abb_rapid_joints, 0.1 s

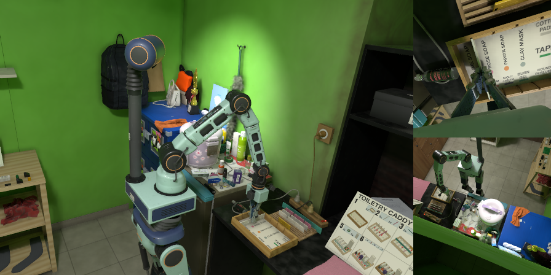R joints 17 43 -3 118 6 20 -24, 423 -143 -19, 0 0 -100, -1 -100 0, 3. Torso joints 442. Base. Camera -542 -1033 920, 54 75 -38, 83 -55 8
MoveAbsJ [17.2,42.6,-3.1,117.8,5.6,19.8,-24.4], vmax, fine, tool0;
g_MoveTo 3.2;
Set_torso [442.1];
Set_base [0.0,0.0,0.0];

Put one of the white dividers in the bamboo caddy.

MoveAbsJ [17.3,42.9,-3.1,117.8,5.6,19.5,-24.5], vmax, fine, tool0;
g_MoveTo 0.1;
Set_base [0.0,0.1,0.0];
